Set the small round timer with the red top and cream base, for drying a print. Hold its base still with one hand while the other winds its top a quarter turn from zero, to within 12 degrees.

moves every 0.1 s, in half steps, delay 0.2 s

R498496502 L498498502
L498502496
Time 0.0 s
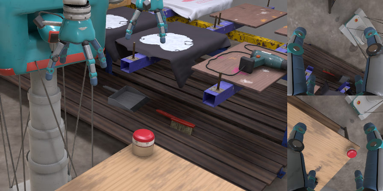C527 R466586461500600499579500561126t500427623i572500623m500572623r428500623e394544466 L508586538500600500421500438126t500573623i573500623m500427623r427500623e547545597

L500508486500498500500
L501520466500494500500
L501532444500492500500
L501544424500490500500
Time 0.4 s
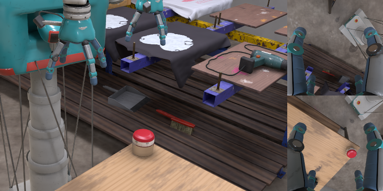C527 R466586461500600500579500562126t500427623i572500623m500572623r428500623e394544466 L508587535500600500422500437126t500573623i573500623m500427623r427500623e547546596

L500552412500488500500
L502556406498488498500
L502556404498488498500
L502556404498488500500
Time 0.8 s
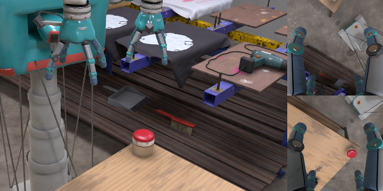C527 R466586461500600500579500561126t500427623i572500623m500572623r428500623e394544466 L508598518500600501427500431126t500573623i573500623m500427623r427500623e543551583

L502558404498488500500
L502558410498488498500
L501554418498488498500
L501548434498490500500
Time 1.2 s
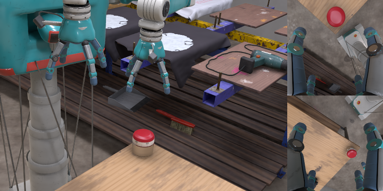C527 R466586461500600499579500561126t500427623i572500623m500572623r428500623e394544466 L509611497500600501434500425126t500573623i573500623m500427623r427500623e533559567

L501542450498494500500
R500498502 L501530466498496500500
L500518480498496500500
L498508492
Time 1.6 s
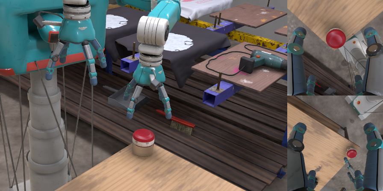C527 R466586461500600500579500561126t500427623i572500623m500572623r428500623e394544466 L509622483500600500439500421126t500573623i573500623m500427623r427500623e521566556

L498502498500500498500
hold
hold
hold
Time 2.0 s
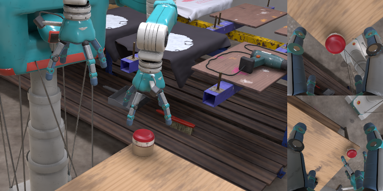C527 R466586461500600500579500561126t500427623i572500623m500572623r428500623e394544466 L509624481500600500440500420126t500573623i573500623m500427623r427500623e518568553

hold
hold
L498494502
hold
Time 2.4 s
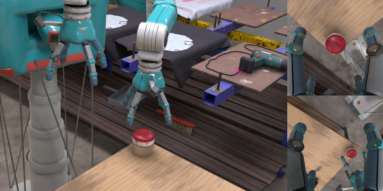C527 R466586461500600500579500561126t500427623i572500623m500572623r428500623e394544466 L509624481500600500440500420126t500573623i573500623m500427623r427500623e518568553

L498494504
hold
hold
L498508502t500495500i495500500m500505500r505500500
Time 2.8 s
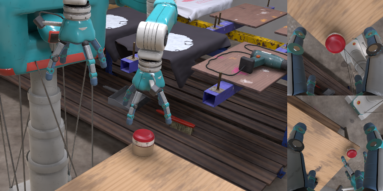C527 R466586461500600500579500561126t500427623i572500623m500572623r428500623e394544466 L509623481500600500440500420126t500573623i573500623m500427623r427500623e518567553

L498520504t500488500i488500500m500512500r512500500
L496540504t500488500i488500500m500512500r512500500
L496552504t500490500i489500500m500511500r511500500
L496560506t500494500i489500500m500511500r511500500
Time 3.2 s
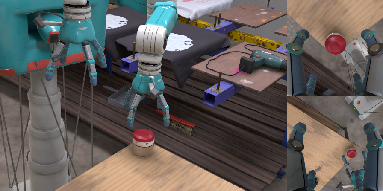C527 R466586461500600500579500561126t500427623i572500623m500572623r428500623e394544466 L509626482500600500440500420116t500565624i565500624m500435624r435500624e518569554

L498556504t500495500i489500500m500511500r511500500
L500548502t500495500i489500500m500511500r511500500
L498534502t500494500i489500500m500511500r511500500
L498522502t500493500i489500500m500511500r511500500
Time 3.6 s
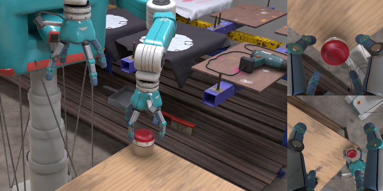C527 R466586461500600500579500561126t500427623i572500623m500572623r428500623e394544466 L508639482500600500440500420095t500556624i552500623m500448623r448500623e518575554

L500512502t500492500i488500500m500512500r512500500
L500504502t500491500i488500500m500512500r512500500
Lt500491500i489500500m500511500r511500500
L498498500500500502500t500490500i498500500m500506500r506500500
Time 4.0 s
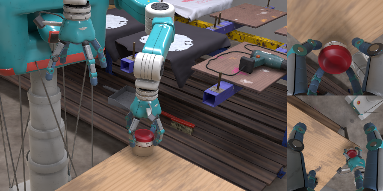C527 R466586461500600500579500561126t500427623i572500623m500572623r428500623e394544466 L508644482500600500440500420077t500549624i541500624m500459624r459500624e517579554

Lt500488499i500500499m500501499r501500499
L498498502500500500500t500498499i493500498m500506498r507500498
Lt500490497i477500493m500522493r522500493
Lt500479492i463500483m500537483r536500483
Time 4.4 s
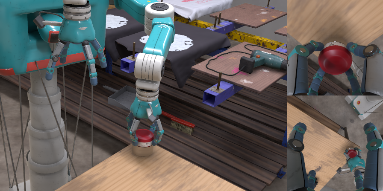C527 R466586461500600500579500561126t500427623i572500623m500572623r428500623e394544466 L508644482499600500440500420059t500536623i537500624m500465624r465500624e517579553

L498494502t500471488i456500475m500543475r543500475
R496498506502500496500 L498484502t500472488r543500475
R492500510506500490500 L498470502498500502500i457500476
R486502516514500484500 L498454508492500510500
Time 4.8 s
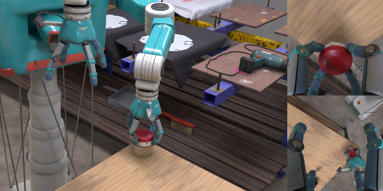C527 R466586461500600500579500562126t500427623i572500623m500572623r428500623e394544466 L508644482500600500440500420055t500536622i534500623m500468623r467500623e517579554

R484502522520500478500 L496442514484500518500
R485506528522500474500 L496440520480500524500
R485506530521500472500 L494442524477500528500
R483506528523500472500 L493444528477500530500
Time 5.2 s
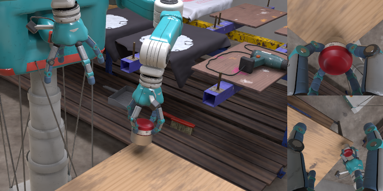C527 R464587465514598511578482560126t500427623i572500623m500572623r428500623e387547462 L508635484490599492440488421055t500535622i534500623m500467623r467500623e524575558

R483506528523500472500 L493444532477500530500
R485506530523500472500 L491446534477500530500
R485506530521500472500e440528493 L489450536477500530500
R487506530521500472500 L489452538477500530500
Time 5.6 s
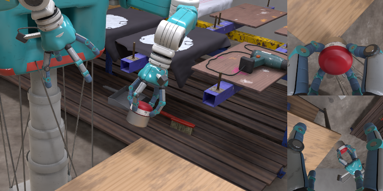C527 R461589472534590527571456555126t500427623i572500623m500572623r428500623e373554458 L506623490469592476446462425055t500535622i534500623m500467623r467500623e538575572

R487506530523500472500 L487452538477500528500
R489506530523500472500 L485454538477500528500
R491506530523500472500 L483456540477500530500
R493506532521500472500 L481458542477500530500
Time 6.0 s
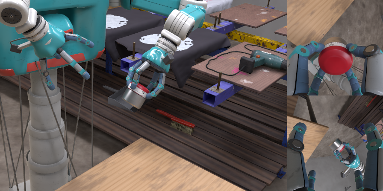C527 R459591478552575540559434546126t500427623i572500623m500572623r428500623e361561457 L503613497450577461457438434055t500535622i534500623m500467623r467500623e547579586

R493506534521500470500 L481458540477500530500
R495506534523498470500 L479460540477500530500
R497506532523498472500 L475460540477502530500
R501506532523500472500e478554508 L473462538477502528500
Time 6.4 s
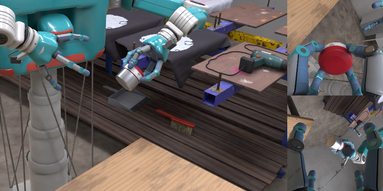C527 R458592485567554551542416534126t500427623i572500623m500572623r428500623e351570458 L499604506435556449474420446055t500535622i534500623m500467623r467500623e551586600

R503504532521500472500 L469464537477500528500
R507504532521500472500 L463466531477500530500
R511504532523500472500 L458472525477500528500
R515502530523500472500 L460478511480500524500
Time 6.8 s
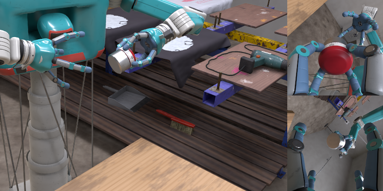C527 R459593492575530559523405519126t500427623i572500623m500572623r428500623e347582459 L492596514425531441492408461055t500535622i534500623m500467623r467500623e551594612

R514500526522500474500 L466486501484500518500
R514500522518500478500 L474492494490500514500
R512500516514500482500 L482496494494502508500
R508498512510500488500 L490498496496502504500
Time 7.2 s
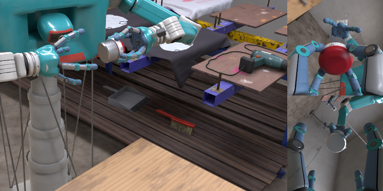C527 R462593498579504562503400503126t500427623i572500623m500572623r428500623e348601463 L485591515422510438508404474055t500535622i534500623m500467623r467500623e548605615

R506498508506500492500e510538516
Re506526512
hold
R498498502500500500500
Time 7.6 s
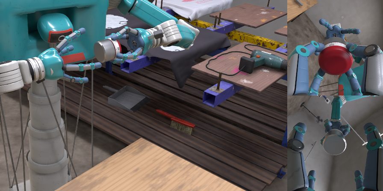C527 R464593500578493562494400496126t500427623i572500623m500572623r428500623e351611467 L483591514421506439511404476055t500535622i534500623m500467623r467500623e546609613

R498498502 L498498502
hold
hold
R498496502
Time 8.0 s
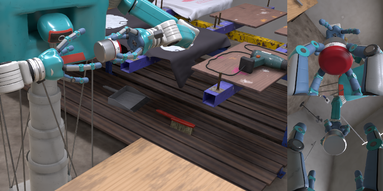C527 R464593500578493562494400496126t500427623i572500623m500572623r428500623e351613468 L483591514421506439511404476055t500535622i534500623m500467623r467500623e546609613

R498494504 L498498502
hold
hold
hold
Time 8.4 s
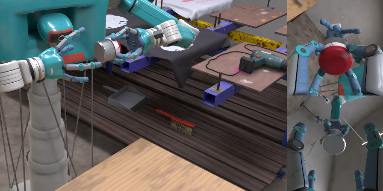C527 R464593500578493562494400496126t500427623i572500623m500572623r428500623e351612468 L483592514421507439511404476055t500535622i534500623m500467623r467500623e546609613

R504496504t500508500i492500500m500492500r508500500
R512496508t500512500i488500500m500488500r512500500
R524496514t500511500i489500500m500489500r511500500
R534494519t500509499i490500499m500490499r510500499
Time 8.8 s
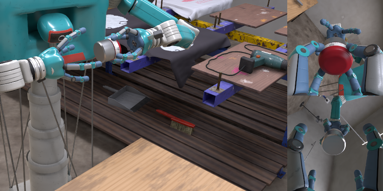C527 R465593500578493562494400496123t500432624i568500624m500568624r432500624e352612468 L483592514421507439511404476055t500535622i534500623m500467623r467500623e546609613

R538494523t500506500i490500500m500490500r510500500
R536492527t500505500i489500500m500489500r511500500e538490491
R530494525t500505500i488500500m500488500r512500500e532488491
R522494520t500506500i489500500m500489500r511500500
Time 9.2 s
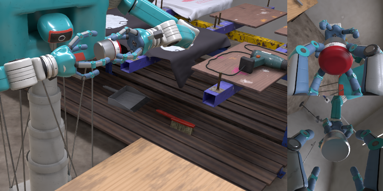C527 R472592505578493562494400496098t500443623i555500623m500555623r445500623e359612467 L483592514421507439511404476055t500535622i534500623m500467623r467500623e546609613

R514496514t500508500i489500500m500489500r511500500
R508496508500502500500t500508500i488500500m500488500r512500500
R504498504t500509500i488500500m500488500r512500500
Rt500508500i489500500m500489500r511500500
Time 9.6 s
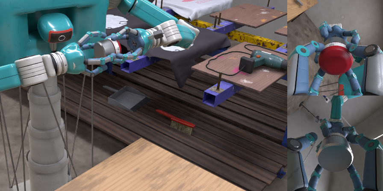C527 R477591508579493561494400496078t500451623i542500623m500542623r458500623e365610466 L483592514421507439511404476055t500535622i534500623m500467623r467500623e546609613

Rt500511500i500500499m500494500r506500500
Rt500512499i501500499m500500499r500500499
Rt500502499i493500498m500494498r507500498
Rt500510497i476500493m500478492r522500492
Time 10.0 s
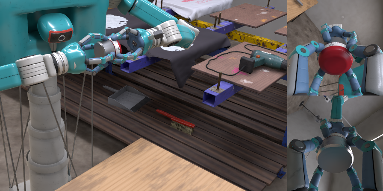C527 R477591508579493561494400496059t500462623i538500624m500534624r466500624e365610465 L483592514421507439511404476055t500535622i535500623m500467623r467500623e546609613

Rt500521492i462500484m500462482r536500483
Rt500529488i455500476m500457475r543500475 L498496502494500494500
L498496502486500488500
L500496502474502478500
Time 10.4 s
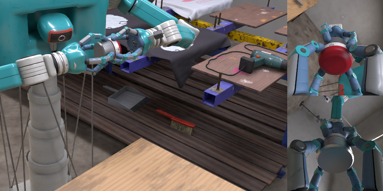C527 R478591508579493561494400496056t500464623i536500623m500533623r467500623e365610465 L483592514421507439511404476055t500535622i535500623m500467623r467500623e546609613

Rt500527489 L500498502461504471500
L500498502455504465500
L498496502453504463500
L498496502453504463500
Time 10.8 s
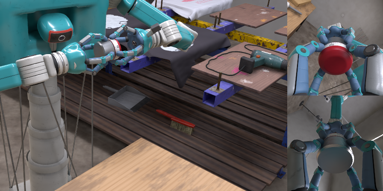C527 R478591508579493561494400496055t500464622i536500623m500532623r468500623e365610465 L483592514421507439493400498055t500535622i535500623m500467623r467500623e545611613

L498496502453504465500t500474490
L498496502453504463500
L498496502453504463500
L498496504453504463500
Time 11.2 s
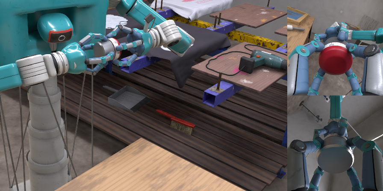C527 R478591508579493561494400496055t500464622i536500623m500532623r468500623e365610465 L483592514421506438468411532055t500535622i534500623m500467623r467500623e542616612

L498498504453504463500
L498496504453506463500
L498496502455506463500
L498496502459504467500
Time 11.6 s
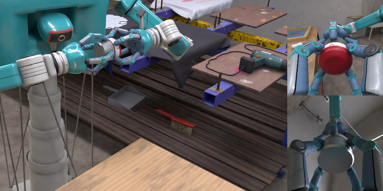C527 R477591508579493561494400496055t500464622i536500623m500532623r468500623e365610465 L483592514422507438450434556055t500535622i534500623m500467623r467500623e539619611

L498498504464504473500
L498498504474504480500
L498496504484502486500
hold
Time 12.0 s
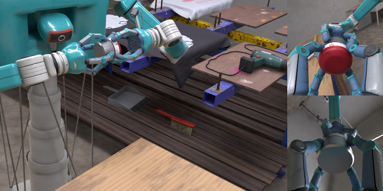C527 R477591509579493561494400496055t500464622i536500623m500532623r468500623e365610465 L483592514421506438440470574055t500535622i534500623m500467623r467500623e537622610

hold
R500496500t500521492i464501484m500466484r533501484
Rt500507498i487500497m500487497r512500497
Rt500499500i501500500m500501500r499500500 L498498504
Rt500498500i502500500m500502500r498500500 L500498504
R496498498t500497500i502500500m500503500r497500500 L506498508
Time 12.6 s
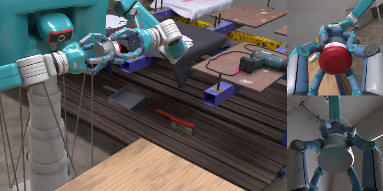C527 R478591509579493561494400496056t500463622i537500623m500533623r467500623e365610465 L483591514422507438439477575055t500535622i534500623m500467623r467500623e537623609

R492498494t500497500i503500500m500503500r496500500 L514498512
R482498486t500488501i511500500m500514500r486500500 L526500512506500494500
R472498481t500481501i521500499m500521500r478500500 L534504507510500486500
R462500475t500475501i525500500m500527500r473500500 L538510495516500480500
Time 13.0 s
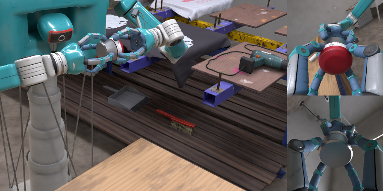C527 R477592507579493561494400496064t500460622i541500623m500537623r464500623e364610466 L485592516422507438439477575055t500535622i534500623m500467623r467500623e537623611

R457500471t500476500i525500500m500527500r473500500 L536518483520500476500
R455500467m500519499r481500499e456504507 L532522475522500474500
R455500467t500492499i507500499e456502507 L527524470523500472500
R462500473e464502509 L525524468523500472500
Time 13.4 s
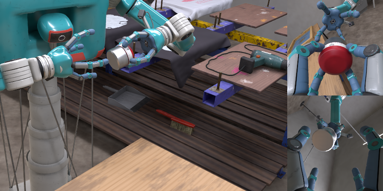C527 R469592501579493561495400496123t500431624i569500624m500567624r433500624e357612467 L493596514424527441435478573055t500535622i534500623m500467623r467500623e542615610

R468500479e472502509 L521526466521500472500
R478500484e482502506 L519528466521500472500
R488498490t500501500e490502504 L515530466523500472500
R494498496t500501500e496500502 L513530466523500472500
